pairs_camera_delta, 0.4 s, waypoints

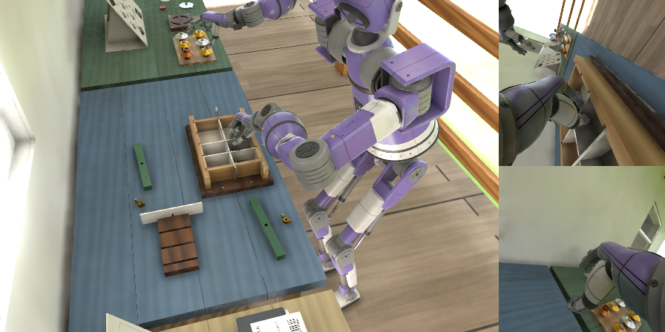R -181 -463 1542, -56 59 58, -75 -66 -5, 67, tips 15 6 124, 23 88 125, 6 88 125, -10 40 66. L -49 -82 1403, -56 66 51, 24 71 -67, 0, tips 15 -40 125, 24 -55 126, 7 -55 126, -10 -39 61. Base. Camera 946, 0 -73 -69

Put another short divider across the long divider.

R: position x=+0 y=+0 z=+0 grip=+1 thumb thumb_x=+0 thumb_y=+0 thumb_z=+0 index index_x=+0 index_y=+0 index_z=+0 middle middle_x=+0 middle_y=+0 middle_z=+0 ring ring_x=+0 ring_y=+0 ring_z=+0 | L: position x=+0 y=-1 z=-1 rotation rx=+0.0 ry=+0.0 rz=-0.1 grip=+7 thumb thumb_x=+0 thumb_y=+3 thumb_z=+0 index index_x=+0 index_y=-4 index_z=+0 middle middle_x=+0 middle_y=-3 middle_z=-1 ring ring_x=+0 ring_y=+0 ring_z=+0 | base forward=+0 left=+0 turn_left=+0.0
